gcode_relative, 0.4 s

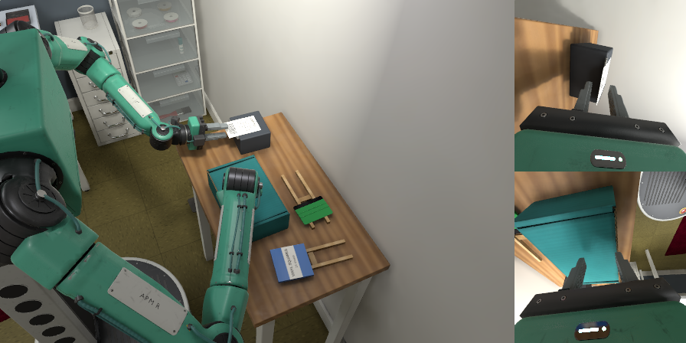R 494 -71 117, 8 40 -91, -99 -5 -11, 53. L 553 253 78, 98 0 -20, 20 -1 98, 30. Base. Camera 293 -730 1065, 24 60 -76, 94 -35 1

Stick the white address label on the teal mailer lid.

T1 G91 G1 X53.4 Y-19.8 Z14.2 A4.7 B5.6 C0.7 S0.0
T2 G91 G1 X13.1 Y-0.3 Z0.1
